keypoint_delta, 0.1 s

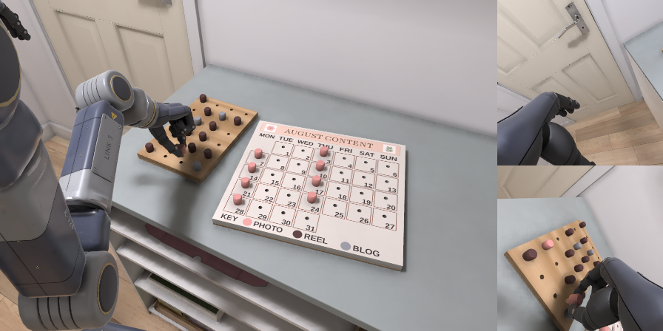R -167 521 588, 29 96 -7, 27 -1 96, 5, tips 15 31 124, 17 59 126, 7 43 65, -10 41 58, -21 40 52. L -541 347 736, 0 100 0, -23 0 -97, 96, tips 15 12 123, 21 -106 124, 4 -106 125, -13 -107 122, -28 -104 102. Base. Camera 1353, -2 70 71, 100 3 0

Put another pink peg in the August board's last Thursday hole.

R532492480503499505499499496t502517495i502483494m500501498r500500499l500500500 L500500500500500500500500500
